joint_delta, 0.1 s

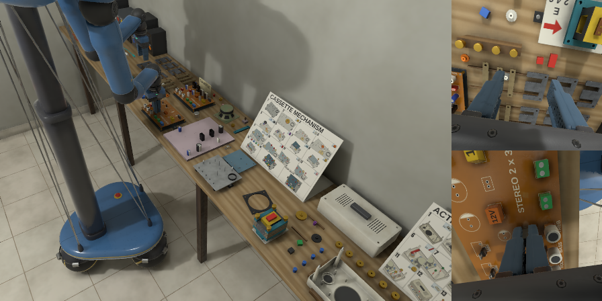R joints -44 6 78 0 -84 -46, 359 57 29, 0 0 -100, -100 -1 0, 8. L joints 23 8 103 0 -111 -23, 446 370 180, 0 0 -100, 0 100 0, 60. Torso joints 845. Base. Camera -253 -1360 1068, 46 60 -65, 82 -58 4

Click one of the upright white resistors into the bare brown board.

R500500498499501500515 B500500500
